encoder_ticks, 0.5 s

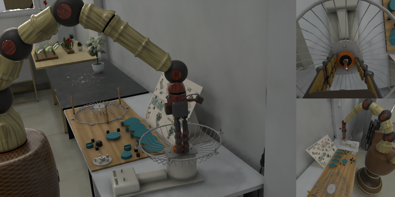R joints 22 32 21 77 0 50 167, 652 -248 873, 0 1 -100, 15 99 0, 53. Torso joints 168. Base. Camera 207 -1337 1476, 28 90 -33, 94 -32 -8
2298,2412,2286,2927,2053,2612,3943,53,168,0,0,2048

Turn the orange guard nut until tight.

2298,2413,2286,2926,2053,2613,3945,69,168,0,0,2048
